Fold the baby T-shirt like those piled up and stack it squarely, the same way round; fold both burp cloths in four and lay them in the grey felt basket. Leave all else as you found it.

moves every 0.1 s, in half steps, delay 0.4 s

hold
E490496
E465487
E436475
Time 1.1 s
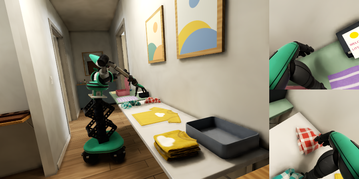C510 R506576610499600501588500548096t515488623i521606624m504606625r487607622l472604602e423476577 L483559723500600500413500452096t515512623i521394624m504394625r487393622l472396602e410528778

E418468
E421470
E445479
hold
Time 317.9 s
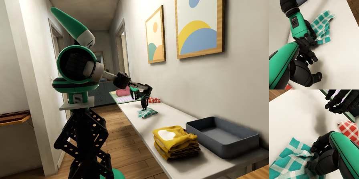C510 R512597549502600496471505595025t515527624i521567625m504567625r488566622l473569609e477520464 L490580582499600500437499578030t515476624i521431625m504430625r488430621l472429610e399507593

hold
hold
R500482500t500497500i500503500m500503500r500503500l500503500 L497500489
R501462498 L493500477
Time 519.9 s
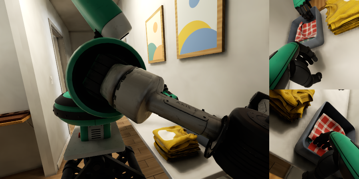C510 R595591375503600492469508595080t515499624i521594625m504595625r487595622l473593608e546537297 L553578460500600500438500579030t515476624i521431625m504431626r487430621l473428609e461518506

hold
R504500495
R505500491
R507498490
R507500492
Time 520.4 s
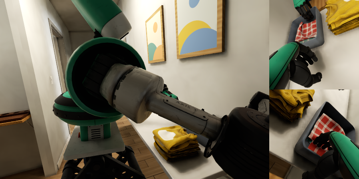C510 R595591375503600492469508595080t515499624i521594625m504595625r487595622l473593608e546537298 L553578459500600500438500579030t515476624i521431625m504431626r487430621l473428609e461518506

R507500492
R507500492
R509498492
R510498495
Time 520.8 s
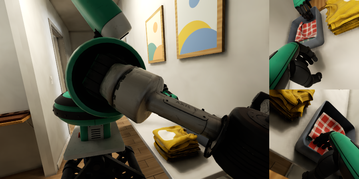C510 R596591373503600492469508595080t515499624i521594625m504595625r487595622l473593608e546537297 L553578459500600500438500579030t515476624i521431625m504431626r487430621l473428609e461518506

R511500497
R511500497
R511500499
R510500501
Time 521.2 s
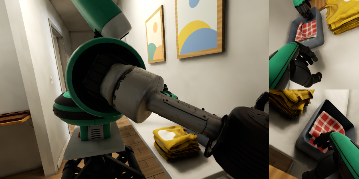C510 R598591372502600492469508595080t515499624i521594625m504595625r487595622l473593608e546537297 L553578459500600500439500579030t515476624i521431625m504431626r487430621l473428609e461518506

R510500501
R510500503
R511500504
R511500504
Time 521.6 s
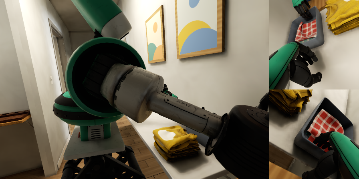C510 R600591371502600493469508595080t515499624i521594625m504595625r487595622l473593608e547536299 L553578459500600500439500579030t515476624i521431625m504431626r487430621l473428609e461518506

R510500503
R510500503
R512500502
R511500504
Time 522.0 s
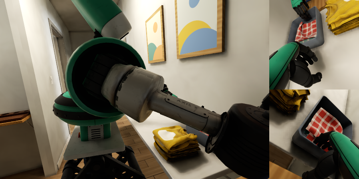C510 R603591372502600492469508595080t515499624i521594625m504595625r487595622l473593608e548536301 L553578459500600500439500579030t515476624i521431625m504431626r487430621l473428609e461518506

R511500504
R510500503
R510500503
R511498504
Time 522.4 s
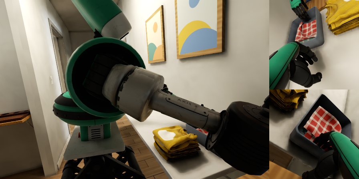C510 R605591372502600492469508595080t515499624i521594625m504595625r487595622l473593608e549536304 L553578459500600500438500579030t515476624i521431625m504431626r487430621l473428609e461518506

R511498504
R510500503
R510500503
R510500503
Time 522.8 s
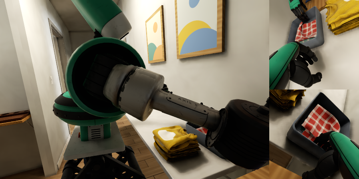C510 R608591373502600492469508595080t515499624i521594625m504595625r487595622l473593608e550536306 L553578459500600500439500579030t515476624i521431625m504431626r487430621l473428609e461518506

R511500504
R511500504
R511498505
R509500505
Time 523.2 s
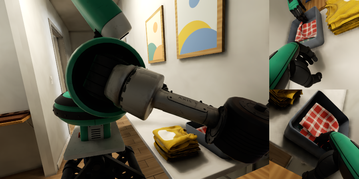C510 R610591374502600492469508595080t515499624i521594625m504595625r487595622l473593608e551535309 L553578459500600500439500579030t515476624i521431625m504431626r487430621l473428609e461518506

R509500505
R509500505
R506498508
R503500509
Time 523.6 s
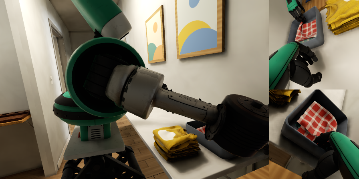C510 R612591375502600492469508595080t515499624i521594625m504595625r487595622l473593608e552535312 L553578459500600500438500579030t515476624i521431625m504431626r487430621l473428609e461518506

R501500511
R501500511
R501500511
R503500511
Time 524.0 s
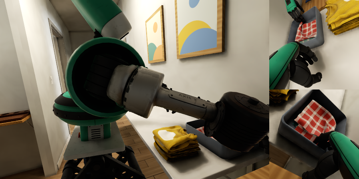C510 R614591376502600493469508595080t515499624i521594625m504595625r487595622l473593608e553534315 L553578459500600500439500579030t515476624i521431625m504431626r487430621l473428609e461518506

R505500510
R505500510
R505500510
R505500510
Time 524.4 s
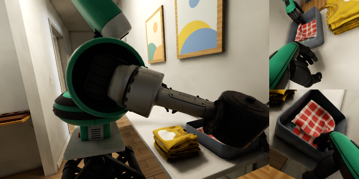C510 R615591378502600492469508595080t515499624i521594625m504594625r487595622l473593608e554534317 L553578459500600500439500579030t515476624i521431625m504431626r487430621l473428609e461518506

R506500508
R506500508
R508500509
R508500509
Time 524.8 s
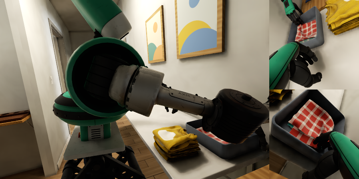C510 R616592381502600492469508595080t515499624i521594625m504594625r487595622l473593608e554533321 L553578459500600500439500579030t515476624i521431625m504431626r487430621l473428609e461518506

R506500508
hold
hold
hold
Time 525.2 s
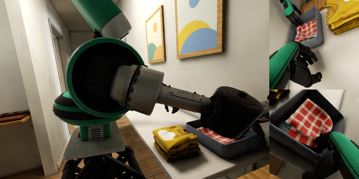C510 R617592382502600492469508595080t515499624i521594625m504594625r487595622l473593608e555532325 L553578459500600500439500579030t515476624i521431625m504431626r487430621l473428609e461518506

R504488499
R507476498
R506462495
R502450492
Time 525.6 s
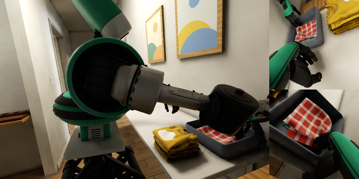C510 R618592384502600492469508595080t515499624i521594625m504594625r487595622l473593608e555532327 L553578460500600500439500579030t515476624i521431625m504431626r487430621l473428609e461518506

R500446492
R496448493
R489450495502502501500e502486467
R483454495504504501500
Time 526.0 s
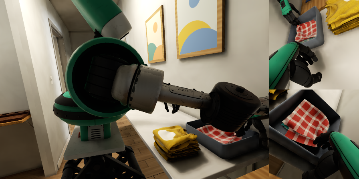C510 R619587383502600492469508595080t515499624i521594625m504594625r487595622l473593608e556530326 L553578460500600500439500579030t515476624i521431625m504431626r487430621l473428609e461518506

R473458492506506502500
R464460489508510502500
R457462489508512502500
R455464488507512504500
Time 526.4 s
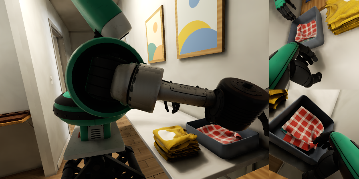C510 R618576382503600493469507595080t515499624i521594625m504594625r487595622l473593608e557527321 L553578460500600500439500579030t515476624i521431625m504431626r487430621l473428609e461518506

R457464491505512504500
R458468493502510501500
R458470493502510501500
R454472494501512502500
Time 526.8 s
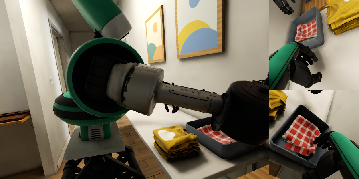C510 R611567380502600498476503597080t515499624i521594625m504594625r487595622l473593608e554528308 L553578459500600500439500579030t515476624i521431625m504431626r487430621l473428609e461518506

R451474496499514502500
R453476498500514500500
R463482499500510500500e486488471
R473486500499508502500
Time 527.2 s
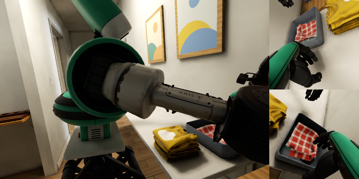C510 R602560378501600500484500599080t515499624i521594625m504594625r487595622l473593608e550528298 L553578460500600500438500579030t515476624i521431625m504431626r487430621l473428609e461518506

R485492500
hold
R500500500
hold
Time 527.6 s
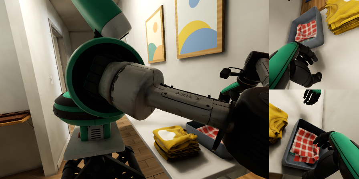C510 R592555377501600500494500600080t515499624i521594625m504594625r487595622l473593608e546527290 L553578459500600500439500579030t515476624i521431625m504431626r487430621l473428609e461518506

R499500502t500502500i500496500m500497500r500499500l500497501
R499502510502496501500t500508500i500491500m500492500r500493500l500491502
R500504521502494499500t500512500i500487500m500488500r500489500l500487501
R500508535504490499500t500511500i500487500m500488500r500489500
R501510544506488500500t500511500i500488500m500488500r500489500l499495498
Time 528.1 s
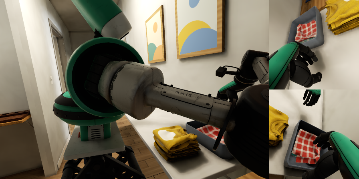C510 R590554377500600499496501600080t515499624i521594625m504594625r487595622l473593608e546526289 L553578459500600500439500579030t515476624i521431625m504431626r487430621l473428609e461518506

R500514548506488502500t500510500i500488500m500488500r500488500l499494499
R498516547504488501500t500510500i500489500m500488500r500488499
R498516547504488499500t500510500i500495500m500495500r500494499l500495500
R499516546506490500500t500505500i500499500m500498500r500494500l500495500
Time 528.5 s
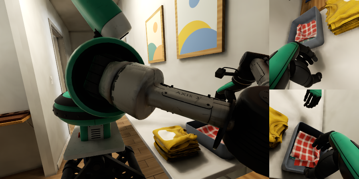C510 R590555382500600502491499600057t515510625i521581625m504583625r488584622l473579610e547528292 L553578459500600500439500579030t515476624i521431625m504431626r487430621l473428609e461518506

R499516546506492500500t501508498i500494499m500496499
R499518546506492500500t500501500i500498500m500497500r500499500l500498500
R497520545506492502500t500505499i500498500m500498500r500499500
R497520545508494502500t501516496i500493498m500496499
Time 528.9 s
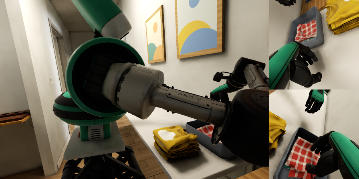C510 R590558393499600505482495598032t515522625i521568625m504569625r488571621l472573609e551530301 L553578459500600500439500579030t515476624i521431625m504431626r487430621l473428609e461518506

R498520547508494500500t500501500i500499500m500499500
R497522549508494500500t499495501i500503500m500501500
R497524549508494502500i500506501e505508537
R497526549508496502500i500503501
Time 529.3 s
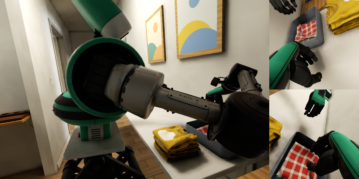C510 R589562403497600509476490597024t515527624i521566625m504567625r487568622l472570609e552533309 L553578459500600500438500579030t515476624i521431625m504431626r487430621l473428609e461518506

R497528543506496500500
R497528537506496500500
R496532526
R497536518502500501500
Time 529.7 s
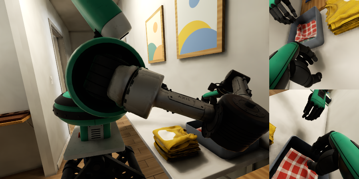C510 R589567414495599515472484595023t515528624i521566625m504566625r488568622l472570609e553536318 L553578459500600500439500579030t515476624i521431625m504431626r487430621l473428609e461518506

R498540512
R498544508
R496540505
R499530502
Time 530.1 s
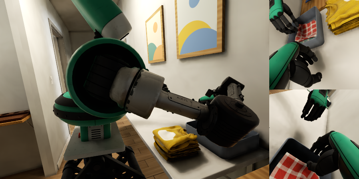C510 R588574422494598519469480593025t515527624i521567626m504567625r488568622l472570609e553539325 L553578460500600500438500579030t515476624i521431625m504431626r487430621l473428609e461519506

R500516500
hold
hold
hold
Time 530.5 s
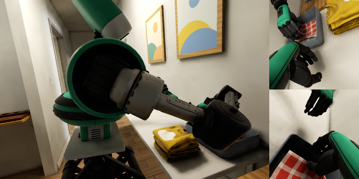C510 R588583424494598519470480593025t515527624i521567626m504567625r488568622l472570609e551542327 L553578460500600500438500579030t515476624i521431625m504431626r487430621l473428609e461519506

R500502500
R500506500
R498510499
R498510499
R500510500
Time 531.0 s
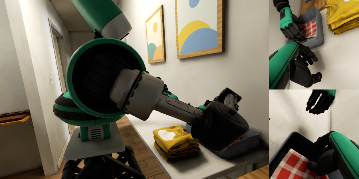C510 R588585424494598519470480593025t515527624i521567626m504567625r488568622l472570609e551543327 L553578459500600500439500579030t515476624i521431625m504431626r487430621l473428609e461519506

R500510500
R500510500
R501510498
R501512498
